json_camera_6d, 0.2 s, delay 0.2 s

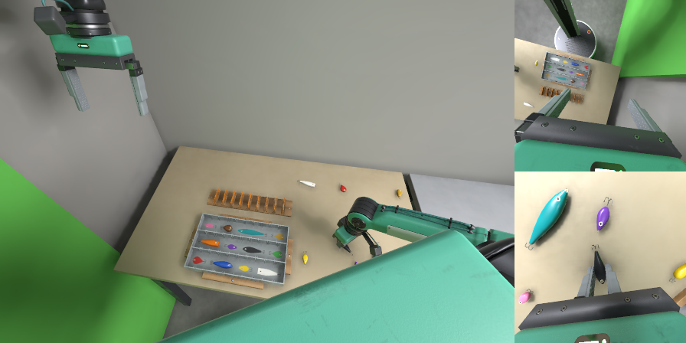R 304 251 822, 0 64 77, -85 41 -34, 20. L -282 -127 452, -5 82 57, -100 -9 4, 110. Base. Head -19 50. Camera 1648, 0 -63 -77
{"right": {"position": [0.304, 0.251, 0.822], "rotation": [0.529, 0.653, -0.542, -0.849, 0.407, -0.337], "gripper": 0.020}, "left": {"position": [-0.282, -0.127, 0.452], "rotation": [-0.080, 0.563, -0.823, -0.996, -0.086, 0.038], "gripper": 0.110}, "base": [0.000, 0.000, 0.000], "head": [-0.330, 0.880]}

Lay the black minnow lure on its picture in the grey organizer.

{"right": {"position": [0.303, 0.246, 0.816], "rotation": [0.528, 0.654, -0.541, -0.849, 0.408, -0.335], "gripper": 0.018}, "left": {"position": [-0.282, -0.127, 0.452], "rotation": [-0.080, 0.563, -0.823, -0.996, -0.086, 0.038], "gripper": 0.110}, "base": [0.000, 0.000, 0.000], "head": [-0.331, 0.880]}
